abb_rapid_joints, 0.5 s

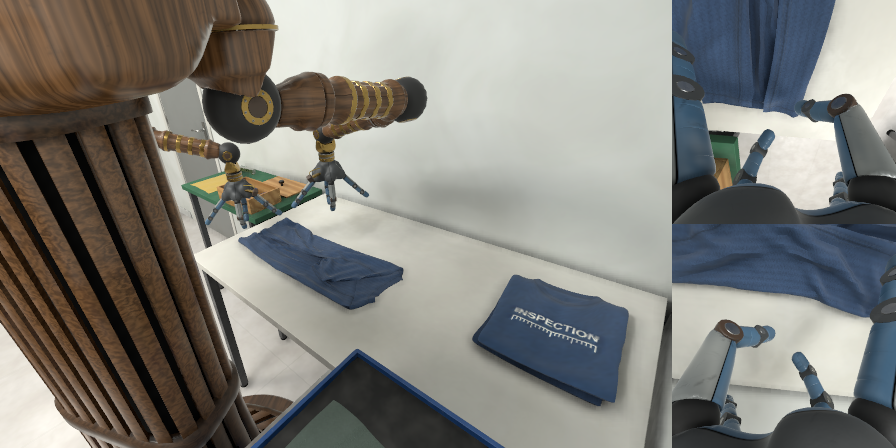R joints 34 84 -108 92 83 -72 31, 709 -142 149, 0 0 -100, 88 48 0, 43, tips 0 -31 179, 146 0 158, 0 31 179, -145 0 159. L joints 48 80 -113 108 73 -71 91, 603 203 97, -2 -2 -100, -90 -44 2, 49, tips 0 35 179, 144 0 160, 0 -34 179, -146 0 157. Torso joints 446. Base. Camera -422 -579 694, 83 31 -47, 31 -95 -8
T_ROB_R: MoveAbsJ [34.4,84.3,-108.0,92.0,83.0,-72.1,31.1], vmax, fine, tool0;
T_ROB_R: g_MoveTo 42.5;
T_ROB_R: Set_thumb [0.0,-31.1,178.9];
T_ROB_R: Set_index [145.6,0.0,157.9];
T_ROB_R: Set_middle [0.4,31.0,179.1];
T_ROB_R: Set_ring [-144.8,0.0,158.7];
T_ROB_L: MoveAbsJ [48.0,79.7,-113.5,107.7,73.2,-70.8,90.5], vmax, fine, tool0;
T_ROB_L: g_MoveTo 49.3;
T_ROB_L: Set_thumb [0.0,34.6,178.9];
T_ROB_L: Set_index [143.8,0.0,159.6];
T_ROB_L: Set_middle [0.0,-34.3,178.8];
T_ROB_L: Set_ring [-146.0,0.0,157.3];
Set_torso [445.6];
Set_base [0.0,0.0,0.0];

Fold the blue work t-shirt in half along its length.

T_ROB_R: Set_thumb [0.0,-31.2,178.9];
T_ROB_R: Set_index [146.2,0.0,157.9];
T_ROB_R: Set_middle [0.4,31.1,179.1];
T_ROB_R: Set_ring [-146.8,0.0,156.9];
T_ROB_L: MoveAbsJ [49.2,79.7,-113.6,109.0,73.2,-71.3,94.0], vmax, fine, tool0;
T_ROB_L: g_MoveTo 49.8;
T_ROB_L: Set_thumb [0.0,35.1,179.1];
T_ROB_L: Set_index [146.2,0.0,157.3];
T_ROB_L: Set_middle [0.0,-34.4,178.7];
T_ROB_L: Set_ring [-145.3,0.0,157.8];
